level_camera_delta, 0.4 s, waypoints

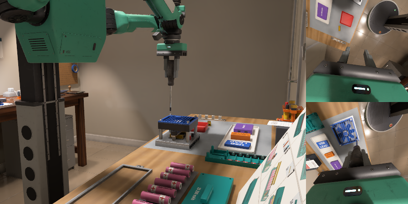R 73 51 1044, -1 100 1, -86 -1 51, 29. L 96 -133 1276, -1 100 -1, -98 0 17, 45. Base. Camera 309, 0 15 99, 100 1 0

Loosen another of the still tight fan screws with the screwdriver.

R499498499499605500471 L500500500 B500500500
